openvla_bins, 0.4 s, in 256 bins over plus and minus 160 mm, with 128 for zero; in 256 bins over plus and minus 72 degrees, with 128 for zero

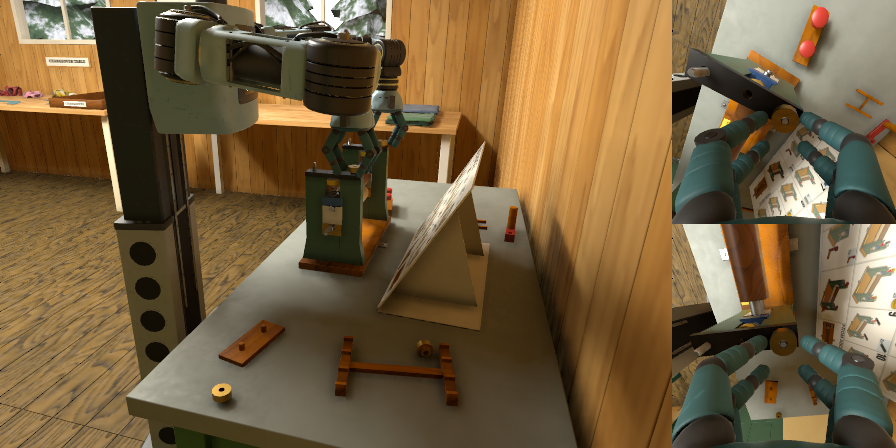R 33 -116 974, -1 93 36, 92 14 -35, 33, tips 19 -25 131, 19 25 131, -19 24 131, -19 -24 131. L 127 -217 1243, -1 94 35, 97 -7 22, 33, tips 18 24 131, 19 -24 131, -19 -24 131, -19 24 131. Base. Camera 481, 1 -93 -36

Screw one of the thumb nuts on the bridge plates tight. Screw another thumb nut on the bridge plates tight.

138 128 129 128 68 105 76 128 128 128 128 128 128 128 128 128 128 128 128 135 126 133 128 70 106 74 128 128 128 128 128 128 128 128 128 128 128 128 128 128 128
